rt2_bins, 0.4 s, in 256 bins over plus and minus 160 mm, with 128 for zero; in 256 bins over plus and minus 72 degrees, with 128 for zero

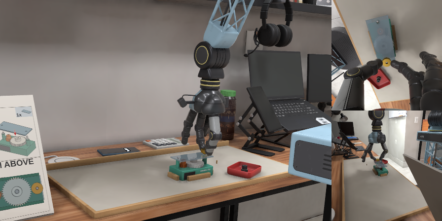R 606 -67 102, 1 0 -100, 91 -42 1, 20, tips 0 -23 176, 30 95 176, 0 20 177, -30 106 172. Base. Camera -202 962 422, 68 -71 -16, -72 -70 5

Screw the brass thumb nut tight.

0 128 127 128 128 128 45 245 128 128 128 128 128 128 128 128 128 128 128 128 128 128 128
